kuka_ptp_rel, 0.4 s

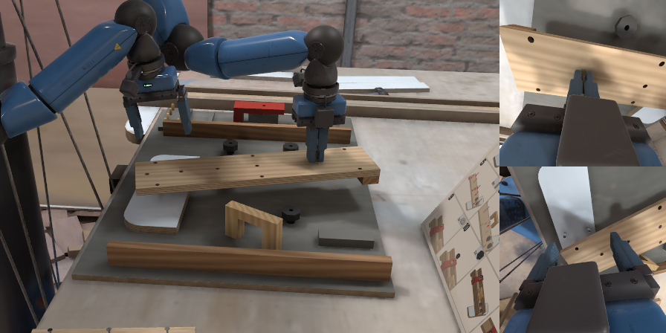R joints -52 -3 126 0 -113 -56, 291 58 959, 11 14 -98, 94 30 15, 90. L joints -7 26 80 0 -106 -51, 584 157 915, 0 0 -100, -85 -53 0, 7. Torso joints 735. Base. Camera 829 -846 1411, -32 83 -46, 93 37 2

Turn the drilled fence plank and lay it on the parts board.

L: PTP_REL {A1 -1.09, A2 -0.23, A3 -1.29, A4 0.08, A5 1.61, A6 -8.52}
L: GRIP(0.0)
